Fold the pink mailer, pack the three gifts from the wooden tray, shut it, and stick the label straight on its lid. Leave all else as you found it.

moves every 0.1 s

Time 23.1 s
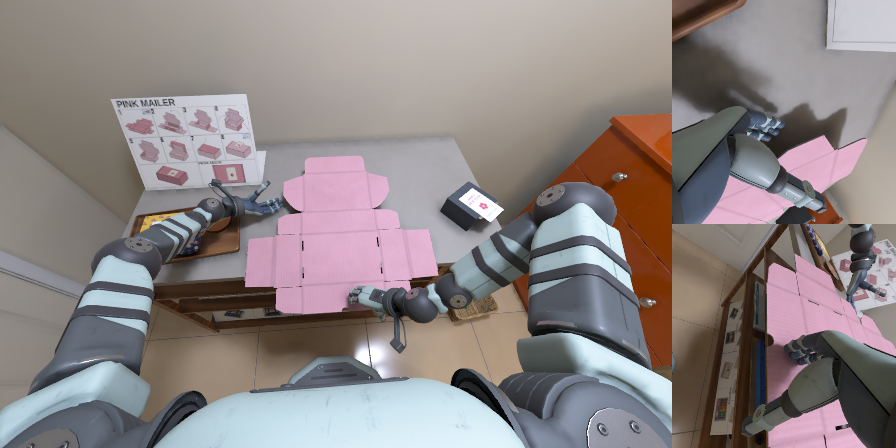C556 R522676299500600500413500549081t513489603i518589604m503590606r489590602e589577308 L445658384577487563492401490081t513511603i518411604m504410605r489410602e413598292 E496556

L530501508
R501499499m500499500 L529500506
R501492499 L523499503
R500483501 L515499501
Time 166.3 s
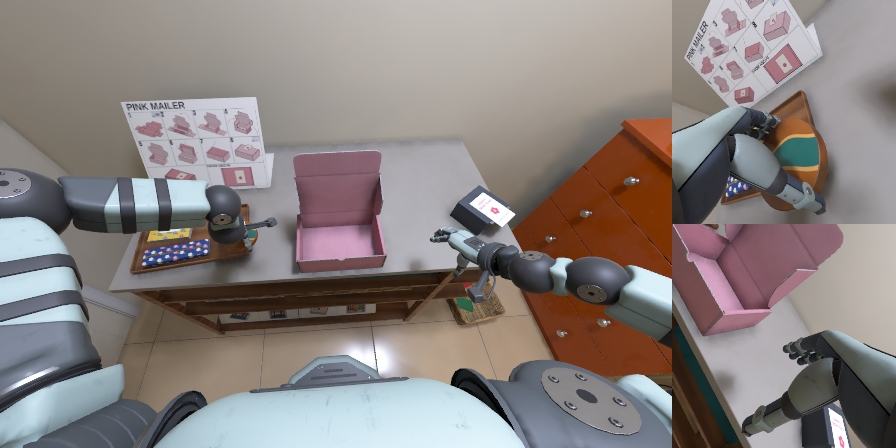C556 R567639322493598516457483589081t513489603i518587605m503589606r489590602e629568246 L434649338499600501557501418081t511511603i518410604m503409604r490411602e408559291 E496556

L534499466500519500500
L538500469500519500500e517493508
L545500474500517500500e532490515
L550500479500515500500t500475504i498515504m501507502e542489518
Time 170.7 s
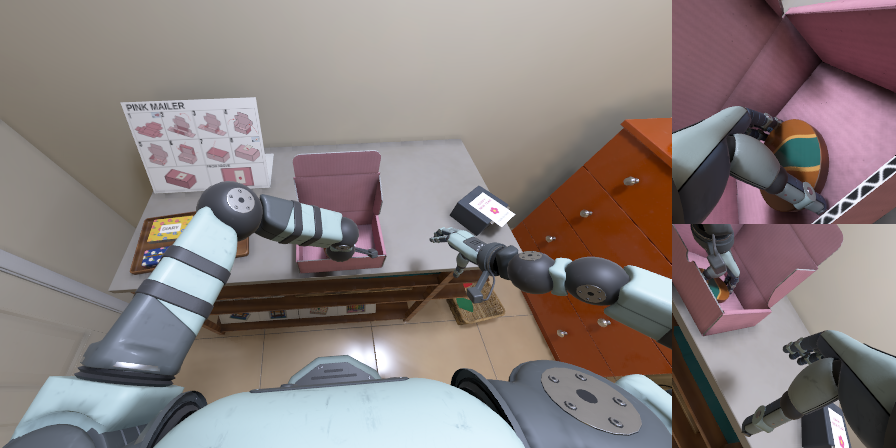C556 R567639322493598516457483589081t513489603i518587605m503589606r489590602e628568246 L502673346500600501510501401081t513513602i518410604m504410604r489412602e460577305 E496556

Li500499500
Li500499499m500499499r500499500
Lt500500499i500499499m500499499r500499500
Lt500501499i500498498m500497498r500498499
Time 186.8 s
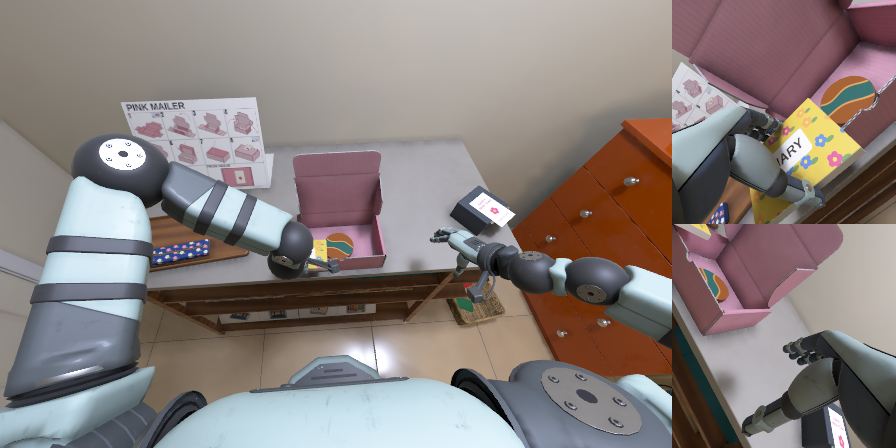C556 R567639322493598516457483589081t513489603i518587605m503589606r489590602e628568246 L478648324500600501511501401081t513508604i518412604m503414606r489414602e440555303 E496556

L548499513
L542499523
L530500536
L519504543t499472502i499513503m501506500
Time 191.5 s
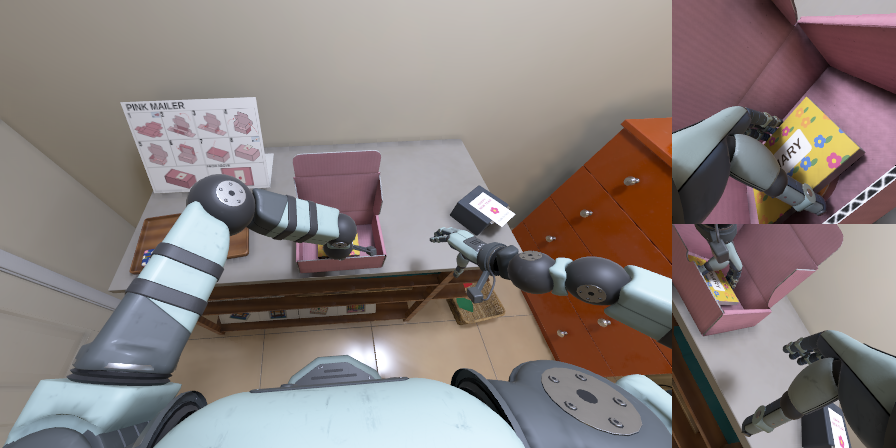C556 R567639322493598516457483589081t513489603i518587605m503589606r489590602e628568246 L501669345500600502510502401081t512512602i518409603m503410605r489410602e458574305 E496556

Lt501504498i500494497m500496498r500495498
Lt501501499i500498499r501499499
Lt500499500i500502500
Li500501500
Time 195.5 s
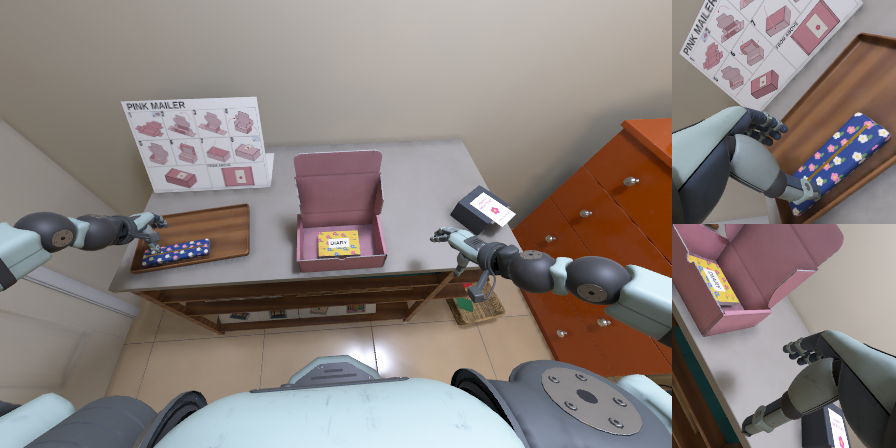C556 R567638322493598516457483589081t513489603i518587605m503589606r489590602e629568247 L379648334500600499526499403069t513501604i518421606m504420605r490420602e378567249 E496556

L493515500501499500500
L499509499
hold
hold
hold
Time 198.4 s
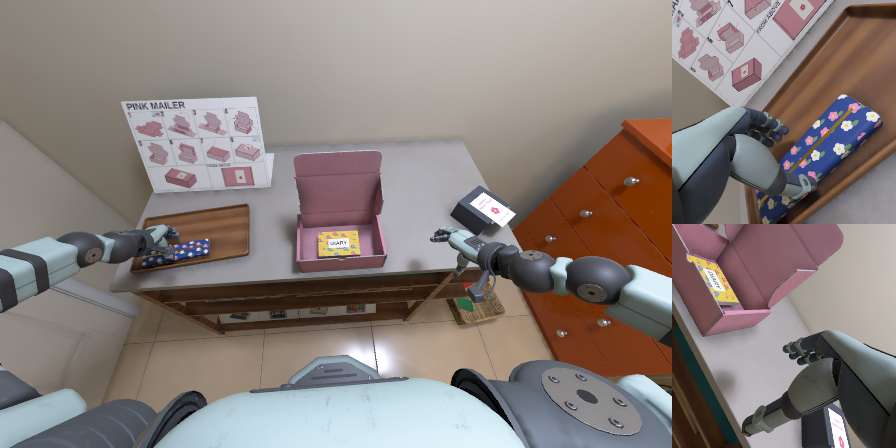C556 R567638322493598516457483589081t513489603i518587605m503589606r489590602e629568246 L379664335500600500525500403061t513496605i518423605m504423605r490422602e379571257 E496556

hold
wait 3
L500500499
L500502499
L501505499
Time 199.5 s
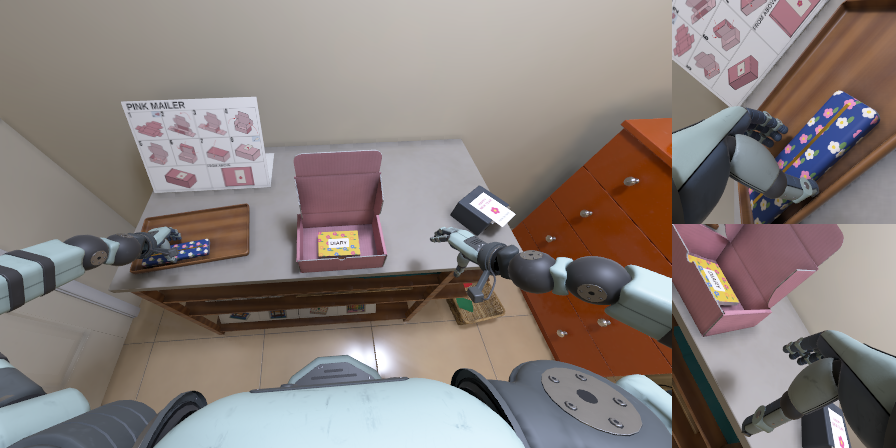C556 R567638322493598516457483589081t513489603i518587605m503589606r489590602e629568246 L379667335500600500525500403064t513499604i518423605m504422605r490422602e380572258 E496556

L500505499
L500505500
L501506499
L501505498
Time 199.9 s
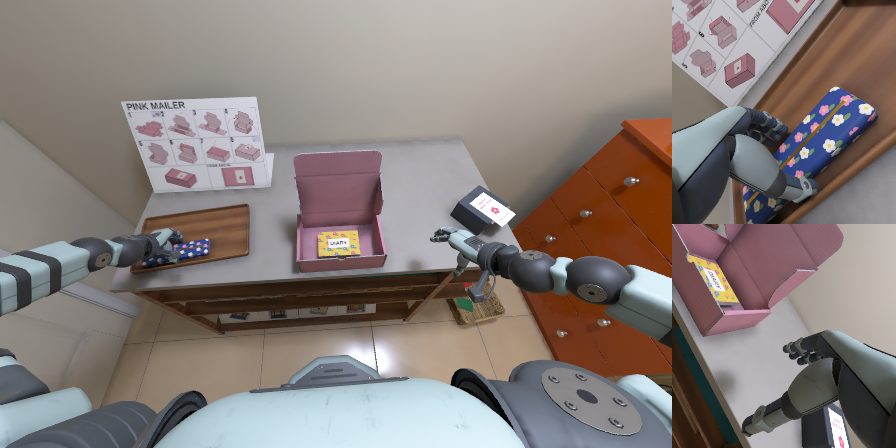C556 R567638322493598516457483589081t513489603i518587605m503589606r489590602e629568246 L379670335500600500525500403063t513497604i518423605m504422605r490422602e381573260 E496556

hold
Lt500502500
hold
Lt500503500
L500500499
Lt500504500
Lt500498500i500504500m500503500r500503500
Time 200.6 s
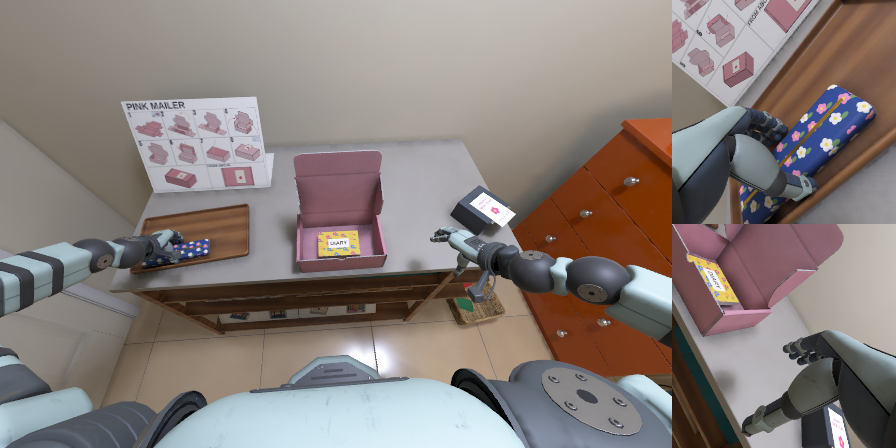C556 R567638322493598516457483589081t513489603i518587605m503589606r489590602e629568246 L379671335500600500525500403062t513497605i518423605m504422605r490422602e381573260 E496556

Lt500494500i500507500m500506500r500507500
Lt500490500i500510500m500509500r500510500
Lt500489500i500511500m500511500r500511500
Lt500501500i500501500m500512500r500504500
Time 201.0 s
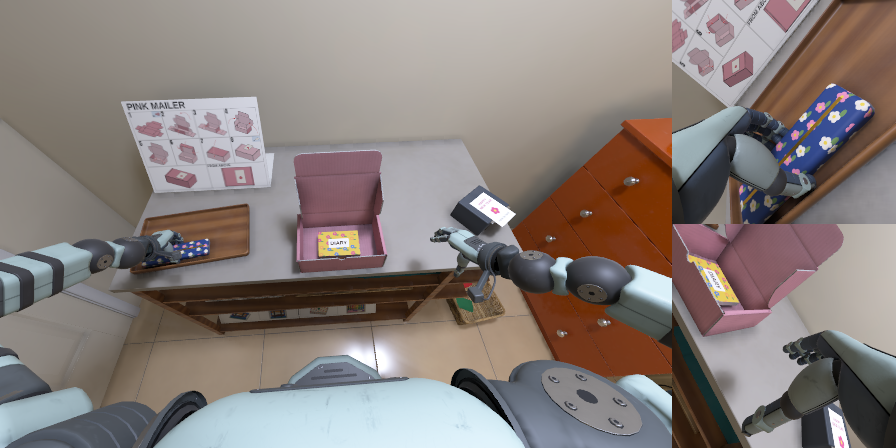C556 R567638322493598516457483589081t513489603i518587605m503589606r489590602e629568246 L379671335500600500525500403051t513494605i518430605m504430606r490431602e381573260 E496556

Lt500493500i500503500m500500499r500501500
Lt500481498i500506499m500500499r500501500
Lt501470496i500513499m500502499r500502500
Lt501473496m500505499
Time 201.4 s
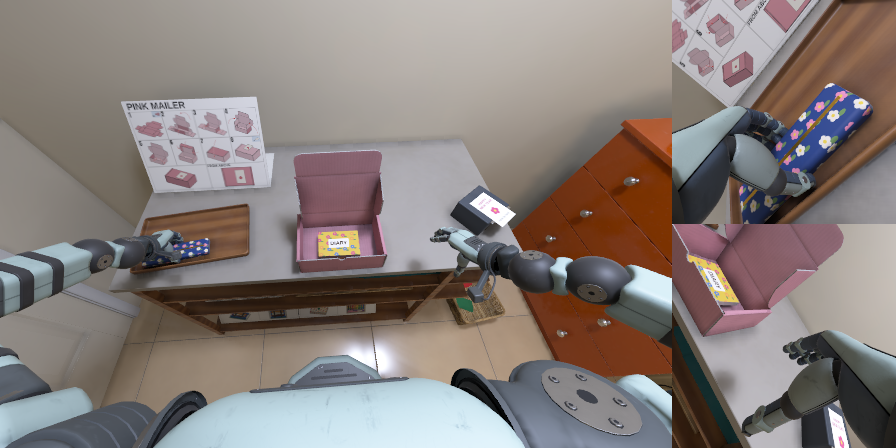C556 R567638322493598516457483589081t513489603i518587605m503589606r489590602e629568246 L379671335500600500525500403050t513492605i518430605m503429605r490430602e381573260 E496556

Lt501474495i500516498m500508499
Lt500475495
hold
L500498499
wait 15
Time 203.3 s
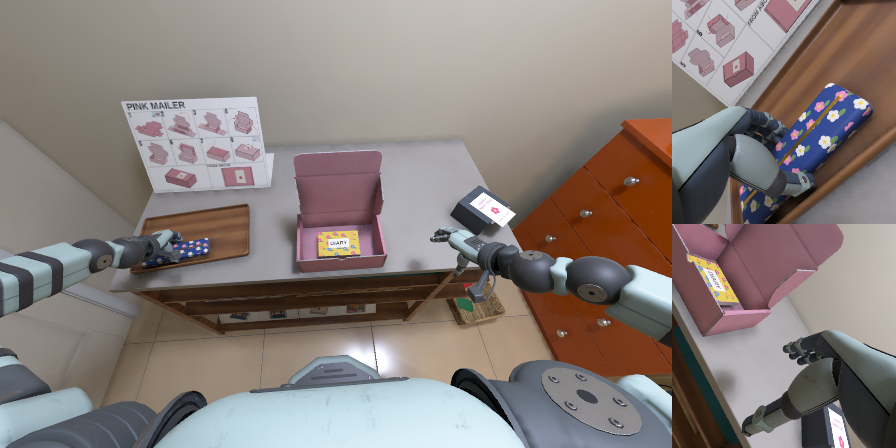C556 R567638322493598516457483589081t513489603i518587605m503589606r489590602e629568246 L379670335500600500525500403050t513492604i518430605m503430605r490430602e381573260 E496556

L500495499
L500489499
L501479499
L503470498
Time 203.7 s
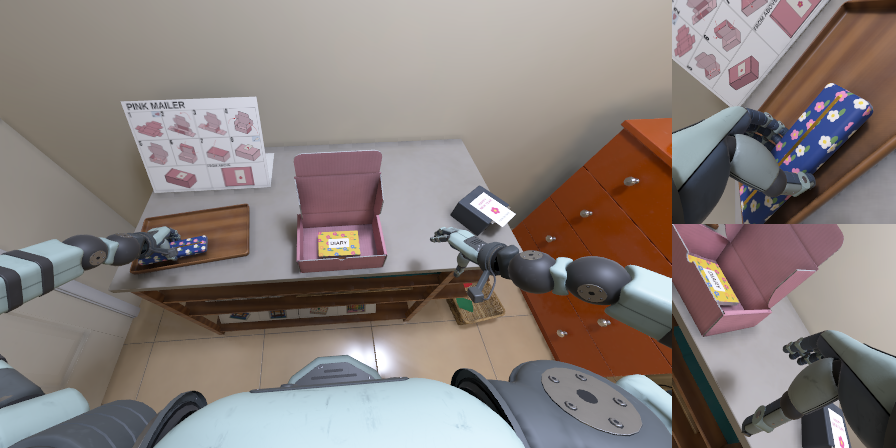C556 R567638322493598516457483589081t513489603i518587605m503589606r489590602e629568246 L379665335500600500525500403050t513492604i518430605m503430605r490430602e380571258 E496556

L513463496500501500500
L525463494
L537468492500502501500e497493489
L545475490499503501500e500492497
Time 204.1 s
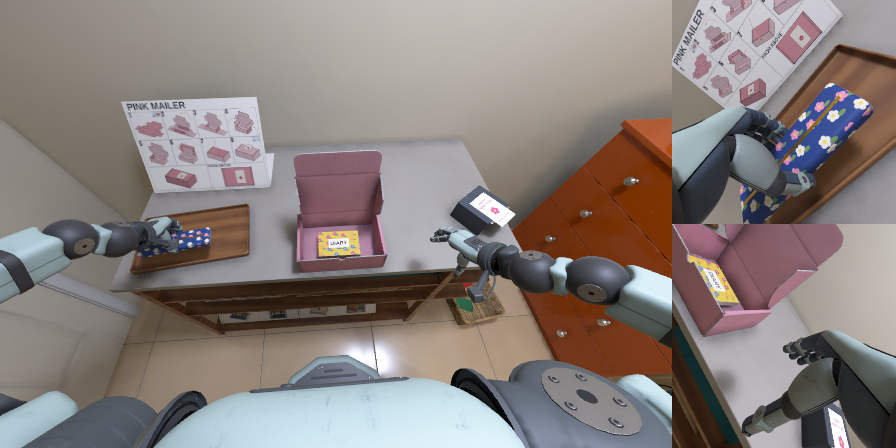C556 R567639322493598516457483589081t513489603i518587605m503589606r489590602e629568247 L388652334500600500523500403050t513492604i518430605m503430605r490430602e378567252 E496556

L549483489499503500500e503491506
L552487490
L553492490500502500500
L553494491500503500500
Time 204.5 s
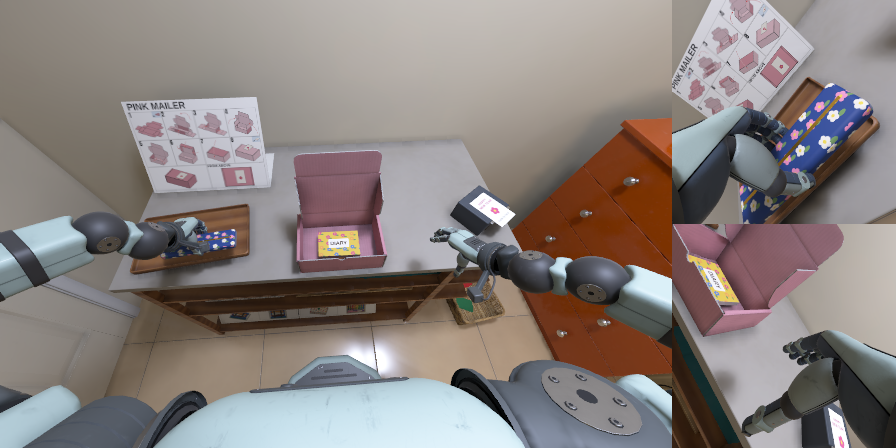C556 R567639322493598516457483589081t513489603i518587605m503589606r489590602e629568247 L412647330499600500519500402050t513492604i518430605m503430605r490430602e380563256 E496556

L553497491500503499500
L554499491500503499500
L553500491500503500500e529490542
L553500492500503500500
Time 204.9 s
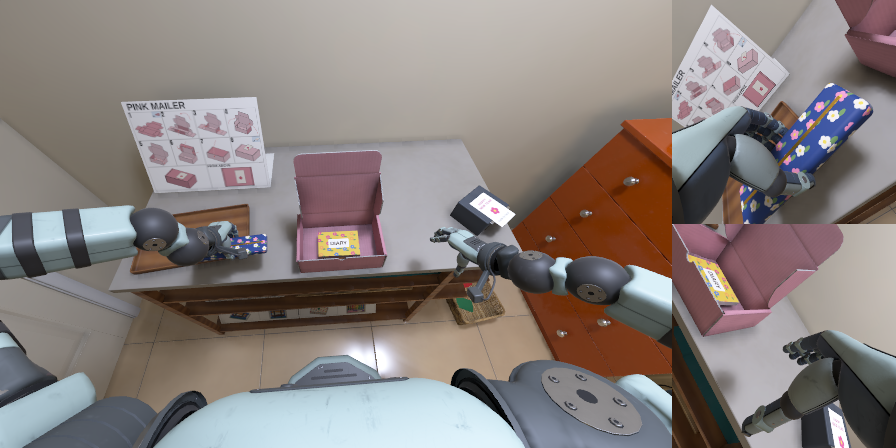C556 R567639322493598516457483589081t513489603i518587605m503589606r489590602e629568246 L434647327499600500515500401050t513492604i518430605m503430605r490430602e389558272 E496556

L554500493
L554499494500502499500
L555499496500502499500
L554499497e556496534
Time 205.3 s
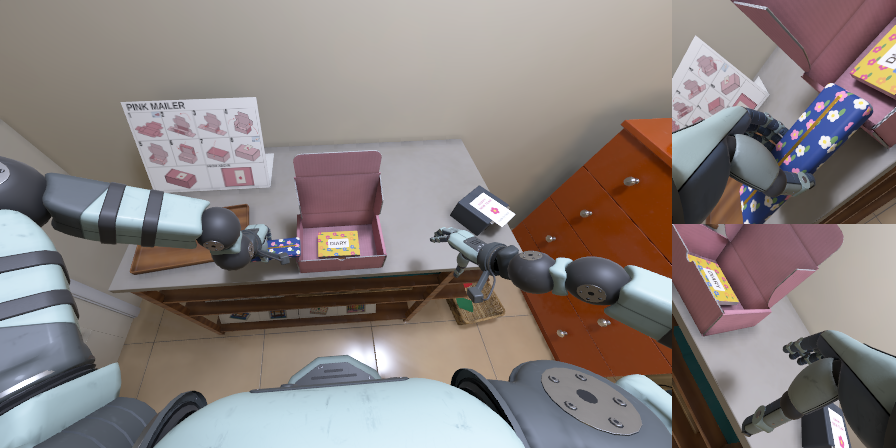C556 R567639322493598516457483589081t513489603i518587605m503589606r489590602e629568246 L456647326500600500512500401050t513492604i518430605m503430605r490430602e408553290 E496556

L553499499500501500500e559500529
L553500500
L553500502500501500500t499474496i499516498m501507499
L552499502
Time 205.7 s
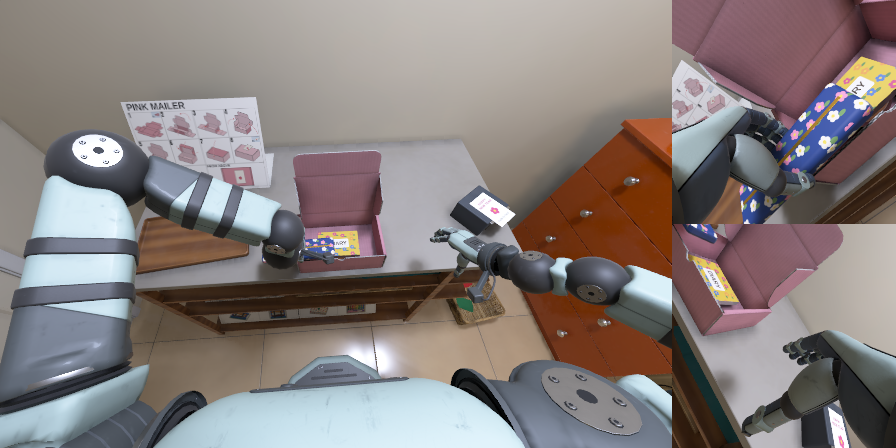C556 R567639322493598516457483589081t513489603i518587605m503589606r489590602e628568246 L478647328499600500511500401050t513492605i518430605m504430605r490430602e433553301 E496556

L551499504500501499500
L550499509e542508504
L542499522e531512503
L531501533
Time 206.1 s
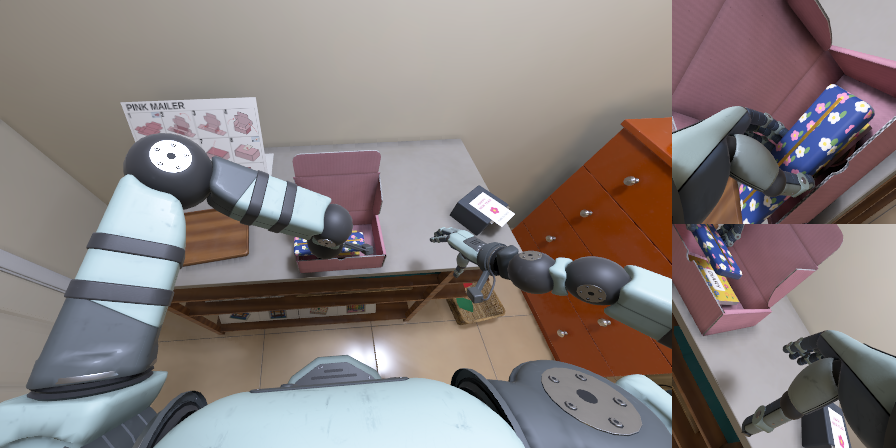C556 R567639322493598516457483589081t513489603i518587605m503589606r489590602e628568246 L497647336500600500511500401050t512492605i517431605m504430605r490430602e450556304 E496556

L519512535500500500500
L511525528t502473495i499515498r501504499
L504531516
L500530505
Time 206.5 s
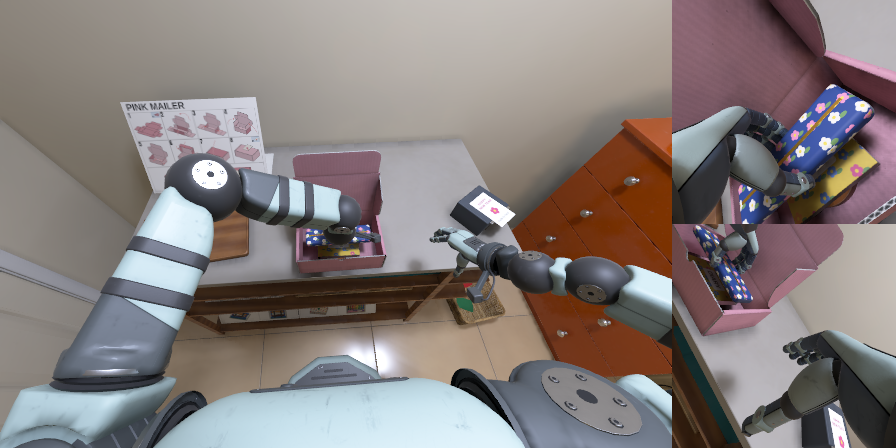C556 R567639322493598516457483589081t513489603i518587605m503589606r489590602e628568246 L501657345499600499510499401050t512492605i517431605m504430605r490430602e456564304 E496556

L499523499
L499514498
L499506499
hold
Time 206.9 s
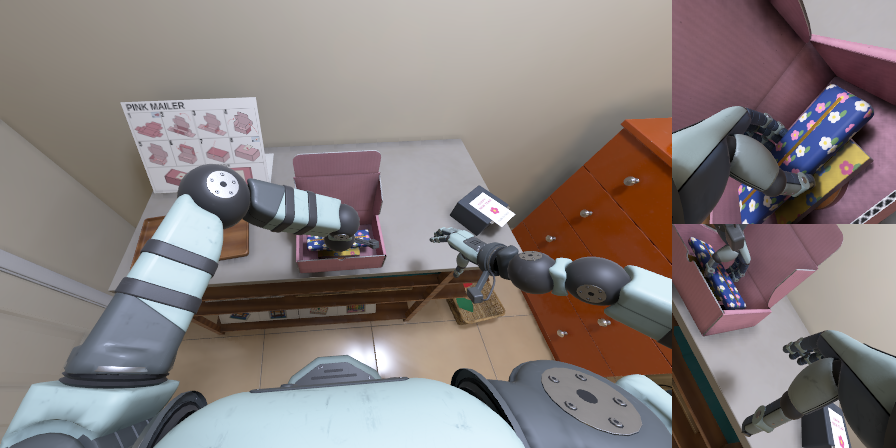C556 R567639322493598516457483589081t513489603i518587605m503589606r489590602e628568246 L501663346500600500510500401050t512492605i517431605m504430605r490430602e458569305 E496556

hold
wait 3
L497499498
hold
hold
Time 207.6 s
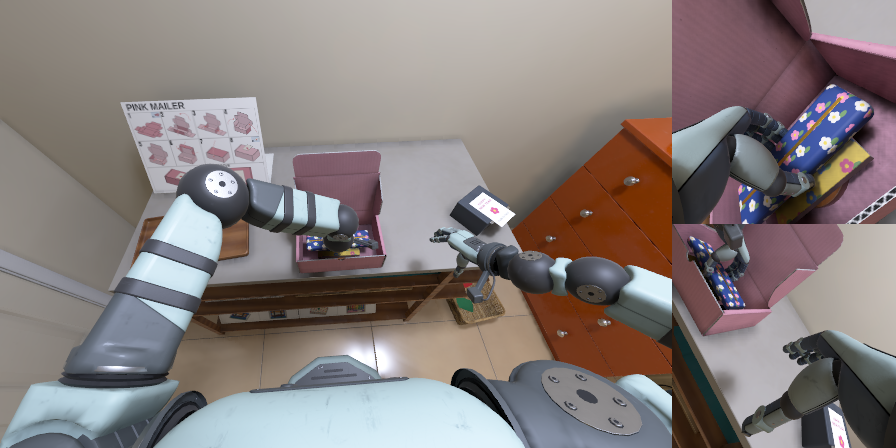C556 R567639322493598516457483589081t513489603i518587605m503589606r489590602e628568246 L501663345500600500510500401050t512492605i517431605m504430605r490430602e457569305 E496556

hold
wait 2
L499500499
L499502499
L499503499
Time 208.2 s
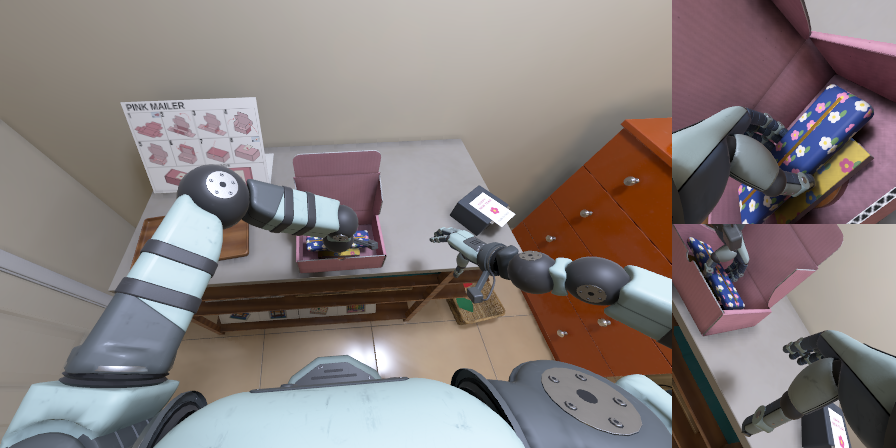C556 R567639322493598516457483589081t513489603i518587605m503589606r489590602e628568246 L501663345500600500510500401050t512492605i517431605m504430605r490430602e457569305 E496556

L500504499
L500504499t502474495i500515498m500507499r500503500
L499503499
L499499499
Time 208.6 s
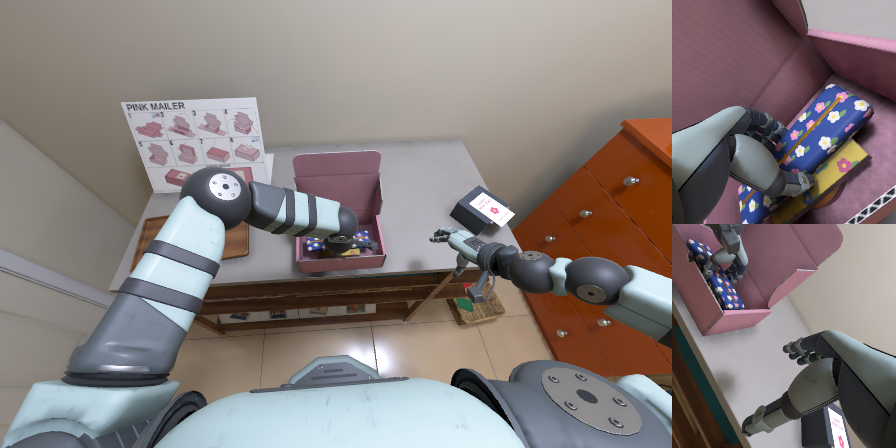C556 R567639322493598516457483589081t513489603i518587605m503589606r489590602e628568247 L501664346500600500510500401050t513492604i517430605m504430605r490430602e458570305 E496556

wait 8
Lt501480497i500511499m500505499
Lt500493500i500504500m500502500r500501500
Lt500501500i500499500m500499500r500499500
hold
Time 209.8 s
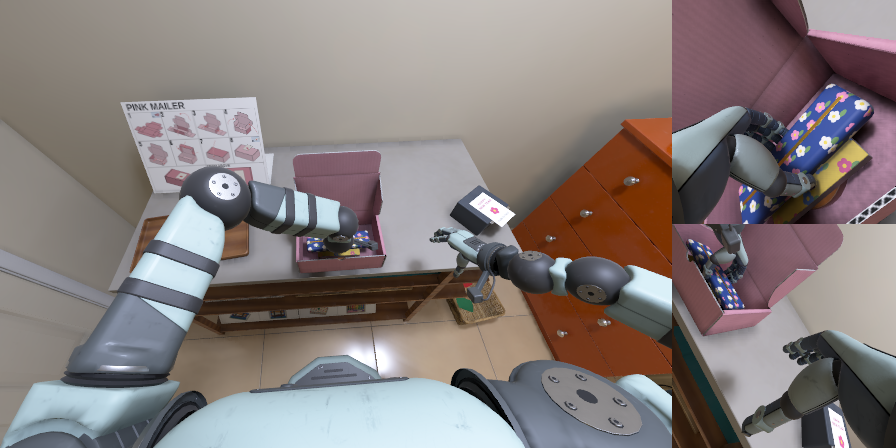C556 R567639322493598516457483589081t513489603i518587605m503589606r489590602e628568246 L501664346500600500510500401051t513493605i517430605m504430605r490430602e458570305 E496556

Li500499500m500499500r500499500
Lt500501500i500499500m500499500r500498500
Lt500502500i500497500m500497500r500496500
Lt500507500i500493500m500494500r500493500
Lt500505500m500494500
Li500497500m500496500
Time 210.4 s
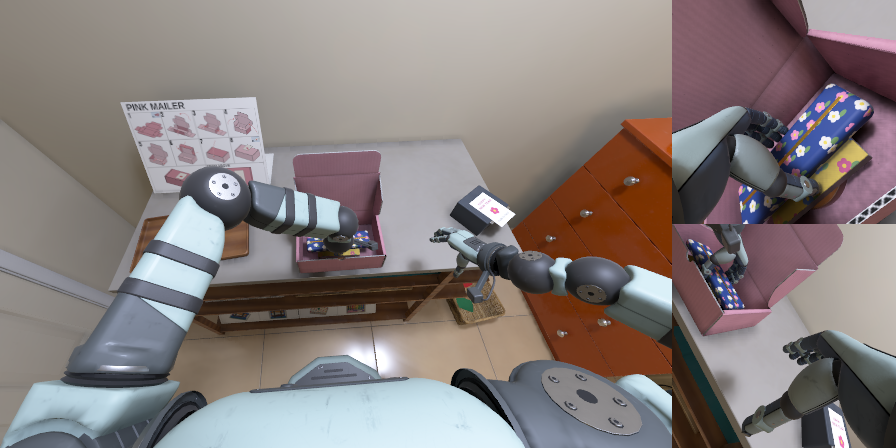C556 R567639322493598516457483589081t513489603i518587605m503589606r489590602e628568246 L501664346500600500510500401064t513499605i517423605m504424605r490423602e458570305 E496556

Lt499500500
hold
hold
Lt500499500
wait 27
R494494502500500502500t500506502i500498501m500499500r500498500 L499491497
R487488506499501504500t500510502i500495501m500495500r500494500 L499481496
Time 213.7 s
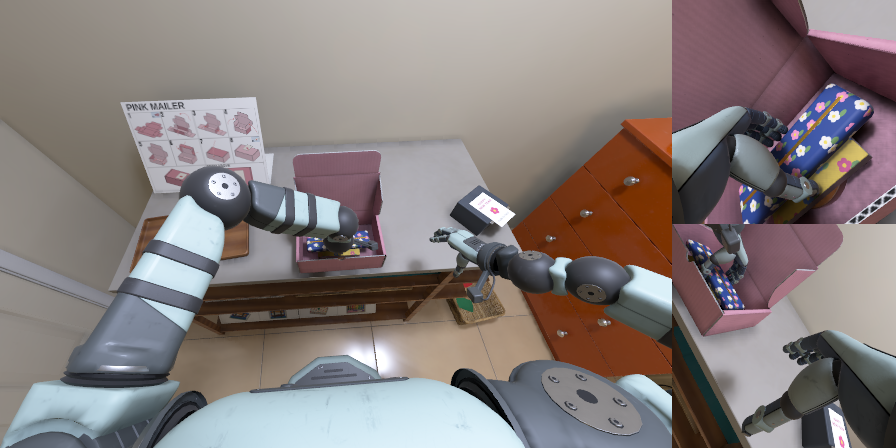C556 R566638322492598516457482589081t513490603i518587605m503589606r489590602e628569247 L501663345500600500510500401064t513499605i517423605m503422605r490422602e457569305 E496556

R478478512498502507500t500513501i500492500m500492500r500491500 L499467495
R469470517498502510500t500512500i500490500m500490500r500490500 L497457493500502500500t500502500i500498500m500498500r500498500
R464465520498502512500t500509499i500490499m500489499r500489500 L489463490502508500500t500505500i500494500m500495500r500495500
R463464521497503512500t500509500i500490500m500489500r500489500 L481476486503515499500t500509500m500492500r500492500
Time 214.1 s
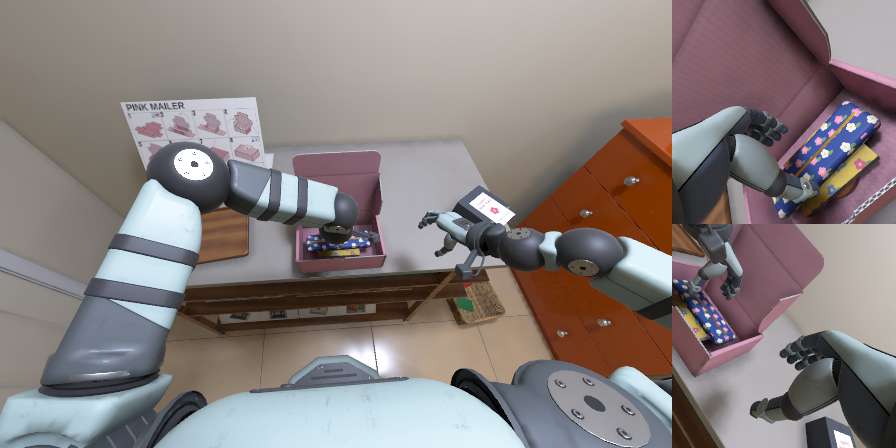C556 R554627328479597513462480590060t513505605i518576605m503579605r489578602e627574256 L499649343500600501506501400068t512501605i517420605m503420605r490420602e452558304 E496556

R462463522497503512500t500506500i500489500m500488500r500489500 L476488485503518498500t500510499i500491499m500490500r500490500
R461463522497503513500t500506500i500495500m500489500r500489500 L474493485504519498500i500493499e451492495
R462464521497503512500t500504500i500495500m500495500r500495500 L475496484504519499500e451498493
R463464521498503512500t500504500i500497500m500496500r500496500 L476496484504519499500e449499489
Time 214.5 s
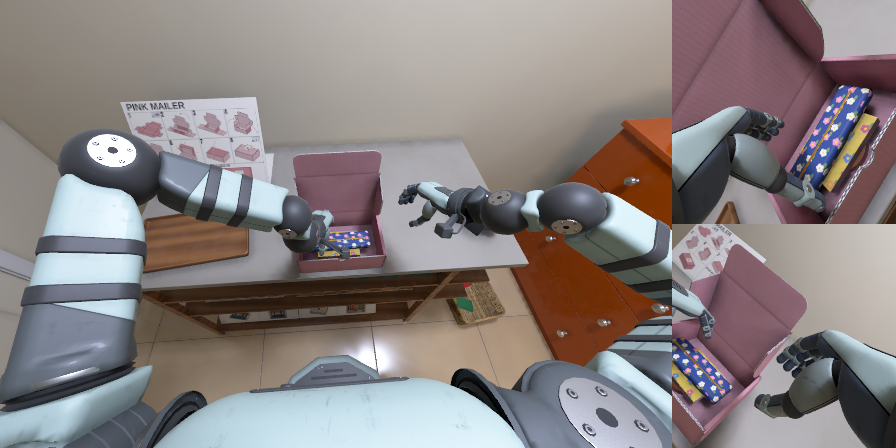C556 R539612337463592509470479593042t513512605i518567605m503566605r489566602e622580274 L490645336502600505479506402081t512510603i518411604m503411605r490410602e434553301 E496556

R462463521498502513500t500499500i500499500m500499500 L476497485504519498500
R462464521497502513500t500505500i500496500m500497500 L475497485504519498500
R461467523497503513500t500501500i500499500m500499500e477491535 L474497485504519499500
R461470526497504514500t500504500i500498500m500499500e477489531 L474497485503520499500
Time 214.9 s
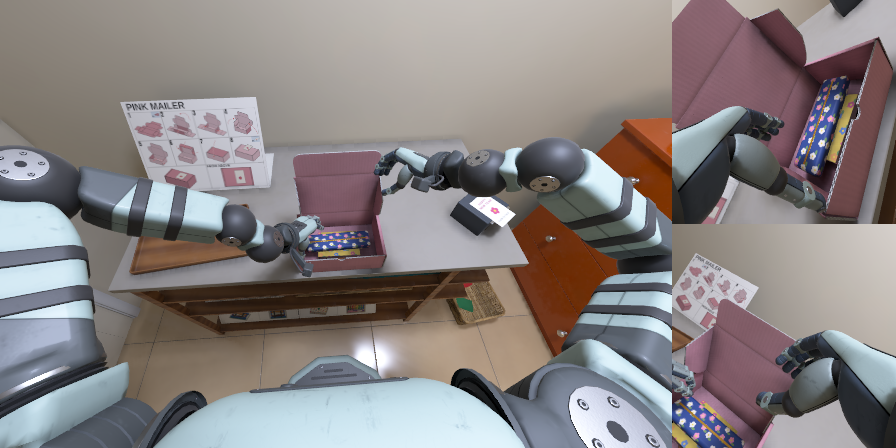C556 R522598346447584506477478595036t513515605i517563605m504564605r489564602e612579289 L481644330507599510454512412081t512511603i518411604m503411605r490410602e412554293 E496556

R462477530497504515500t499500500i500501500e475498529 L473497487503520499500
R463486532497503515500t499500500 L470497490504520499500
R469495530498503514500t500499500 L463498498503519499500
R475499526498503512500 L456499507502519499500
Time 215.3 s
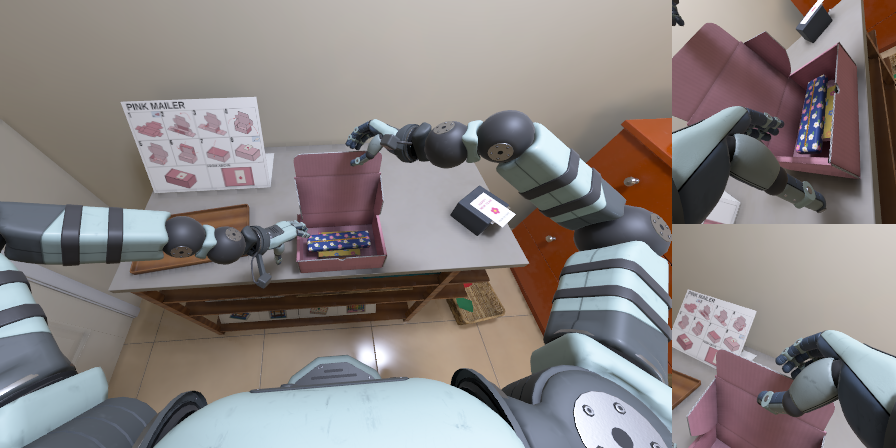C556 R507591359431572505486480597036t512515605i518564605m504564605r489564602e602579300 L469643326511599512432516429081t512511603i518411604m503411605r490410602e395558279 E496556

R484502518499503509500 L451500515501519500500
R491501511500502505500 L450502521500517500500
R497501504500501503500 L452502527497515501500
R500500501500500501500 L459503531494514502500
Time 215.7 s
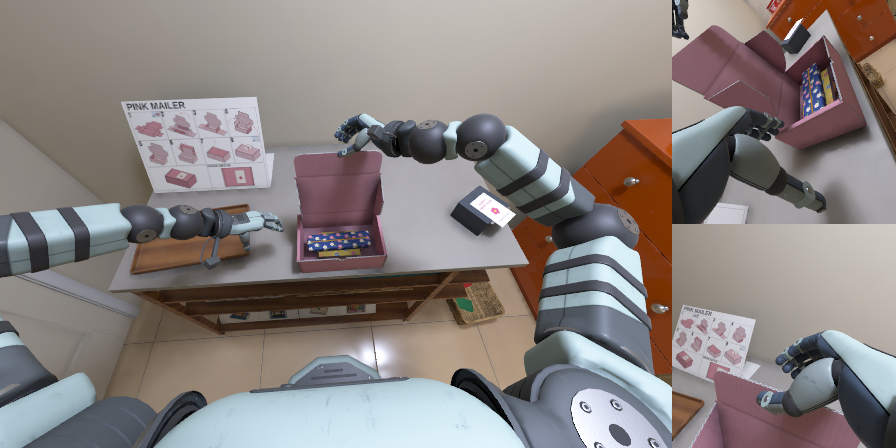C556 R502591364425566506490480598036t513515605i518564605m504564605r489564602e598582303 L449644334515599508417517447081t512511603i518411604m503411605r490410602e389558272 E496556

L477504536489509503500
R501499499 L497506539484503504500
L513506538482499505500
L519505535482497506500
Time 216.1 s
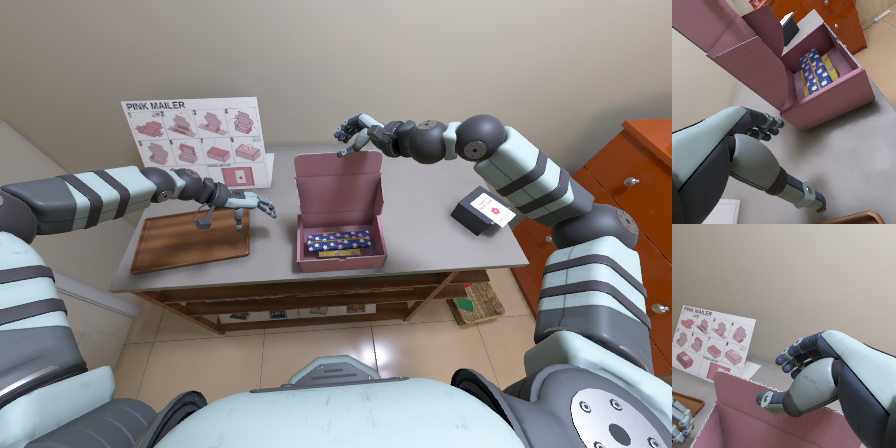C556 R502591364425566506490480598036t513515605i518564605m504564605r489564602e598582302 L443646349510599487412503452081t512511603i518411604m503411605r490410602e402560287 E496556

L521505533482497506500
L521507530484497506500
L531510523488497504500
L541513513493498502500
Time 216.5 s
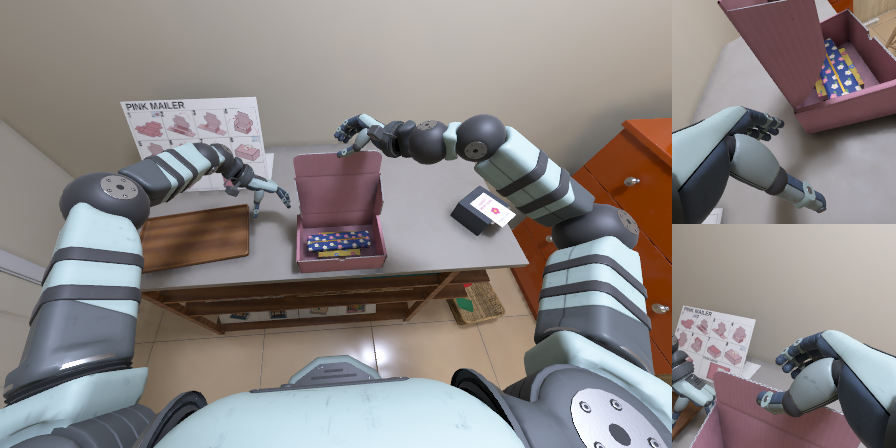C556 R501591364425566506490480598036t513515605i518564605m504564605r489564602e598582302 L452649361504593465415485450081t512511603i518411604m503411605r490410602e425571301 E496556

L543514503497499501500
L536512496
L523507491
L511503489
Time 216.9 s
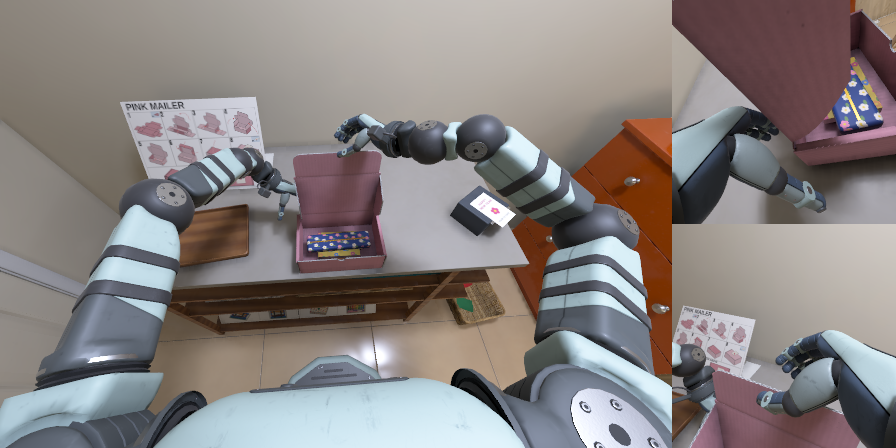C556 R501591364425566506490480598036t513515605i518564605m504564605r489564602e597582302 L467654362503592462415482450081t512511603i518411604m503411605r490410602e434575304 E496556

L502499491
hold
hold
hold
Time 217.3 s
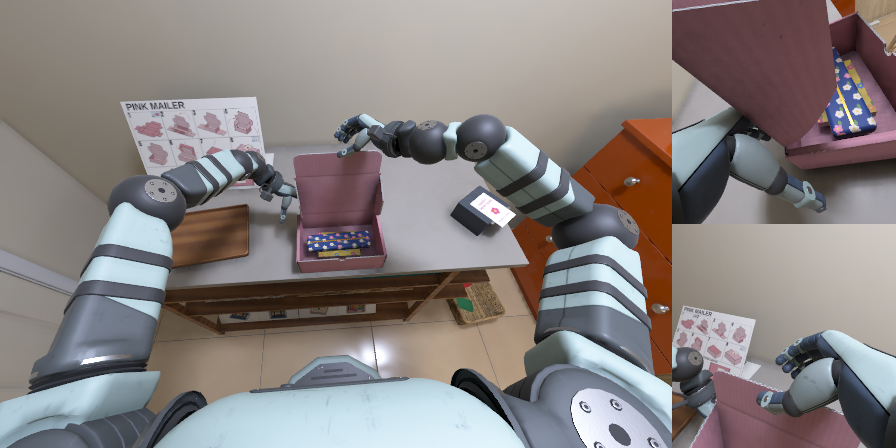C556 R501591364425566506490480598036t513515605i518564605m504564605r489564602e598582302 L468655360504593462415483450081t512511603i517411604m503411605r490410602e432573303 E496556

hold
hold
R499498498
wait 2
R500499498
hold
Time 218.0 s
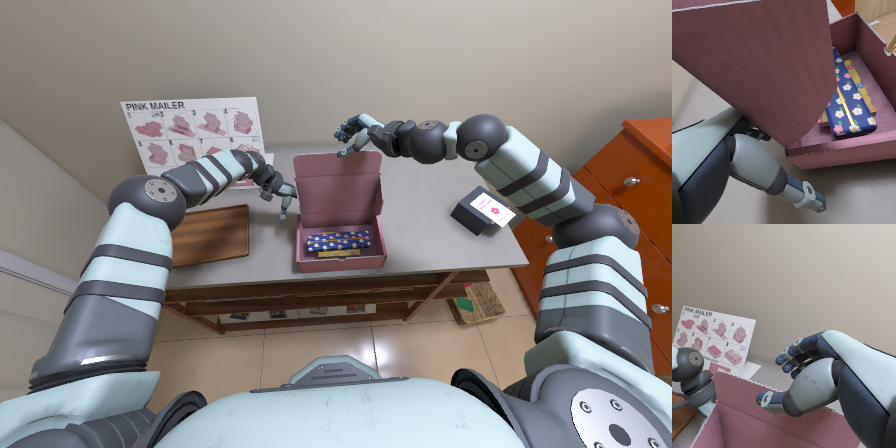C556 R501591364425566506490480598036t513515605i518564605m504564605r489564602e597582302 L468655360504593462415483450081t512511603i517411604m503411605r490410602e432573303 E496556

hold
R497501499
R493505499
R487510500499500500500
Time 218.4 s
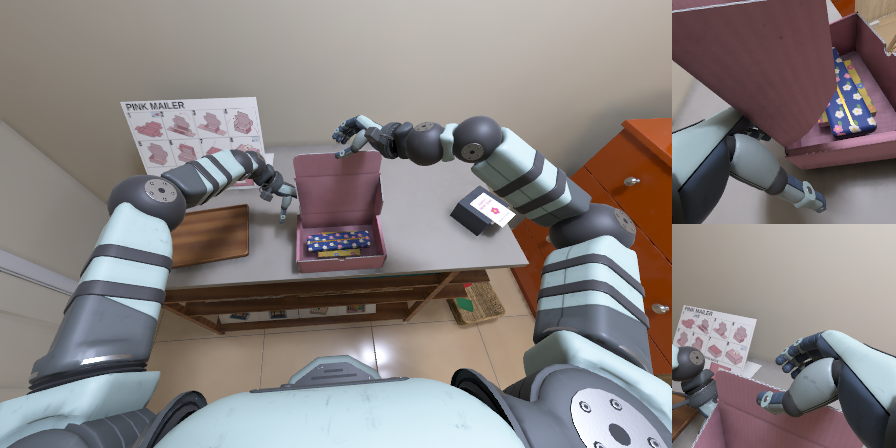C556 R500592364425566506490480598036t513515605i518564605m504564605r489564602e597582302 L468654360504593462415483450081t512511603i517411604m503411605r490410602e432573303 E496556

R481515501
R478517501499499500500e483513509
R479517500
R485513500
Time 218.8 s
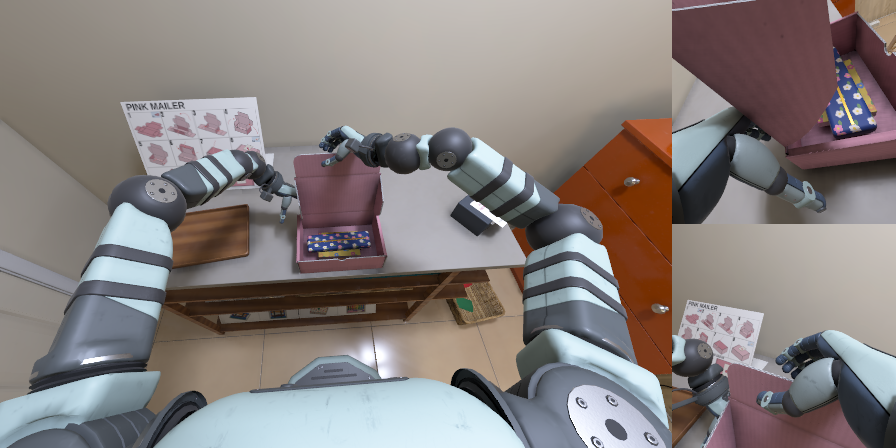C556 R492600364425566504489482598036t513515605i518564605m504564605r489564602e591587305 L468655360504593462415483450081t512511603i517411604m503411605r490410602e432574303 E496556

R490509499
R495503499
L500499498
hold
Rt500503500i500497500m500498500r500498500
Rt500506500i500495500m500495500r500495500
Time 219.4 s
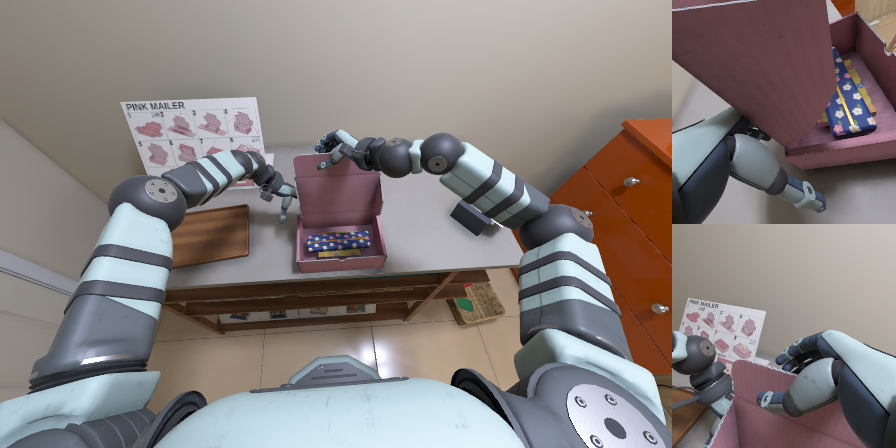C556 R490601365425566504489482598036t513515605i518564605m504564605r489564602e589588306 L468655360504593462415483450081t512511603i517411604m503411605r490410602e432574303 E496556

Ri500495500r500495500
Rt500505500i500495500m500495500r500495500
Rt500505500i500495500m500495500r500495500
Rt500505500i500495500m500495500r500495500
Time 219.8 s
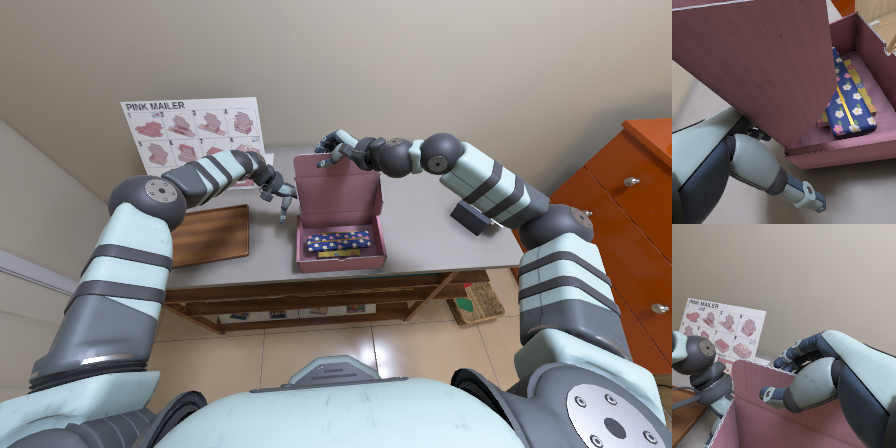C556 R490601365425566504489482598023t513521605i517557605m504557605r489558602e589588306 L468655360504593462415483450081t512511603i517411604m503411605r490410602e432574303 E496556

Rt500505500i500495500m500495500r500495500
Rt500505500i500495500m500495500r500495500
Rt500505500i500495500m500495500r500495500
Rt500505500i500494500m500495500r500495500
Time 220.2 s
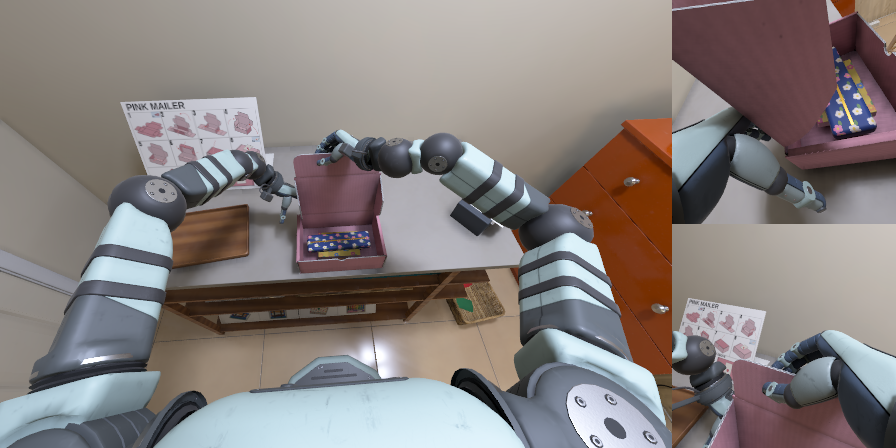C556 R490601365425566504489482598013t513526605i517552606m504552605r489553602e589588306 L468655360504593462415483450081t512511603i517411604m503411605r490410602e432574303 E496556

Rt500505500i500494500m500495500r500495500
Rt500505500i500494500m500495500r500495500
Rt500506500i500494500m500495500r500495500
Rt500506500m500495500r500495500
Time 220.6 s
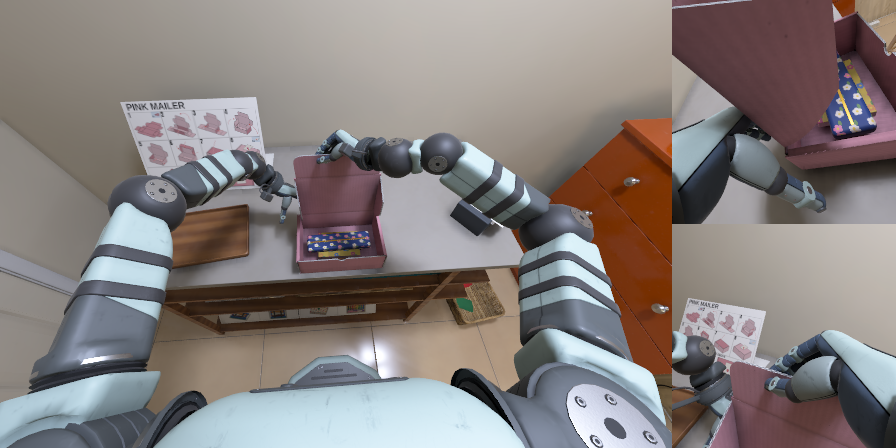C556 R490601365425566504489482598002t513532605i518546606m504546605r489547602e589588306 L468655360504593462415483450081t512511603i517411604m503411605r490410602e432574303 E496556

Rt501510496i500493497m500498498r500494500
Rt502522489i499486493m500496496
Rt504532480i498480489m500492494
Rt504532480r501494497
